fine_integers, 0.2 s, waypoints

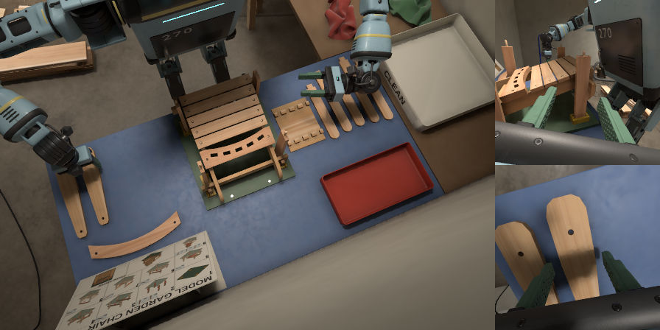R 315 -484 42, 0 0 -100, 1 100 0, 70. L 352 276 173, -35 -94 -2, -92 34 -19, 60. Base. Camera 782 -126 1112, -25 13 -96, 38 93 3
31540,-48414,4164,79,31415,33,6951,35179,27630,17275,8358,-14838,10786,5992,0,0,0

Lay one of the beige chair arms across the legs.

31434,-48461,2678,87,31415,36,6951,35189,27625,17273,8358,-14838,10786,5992,7,-1,0
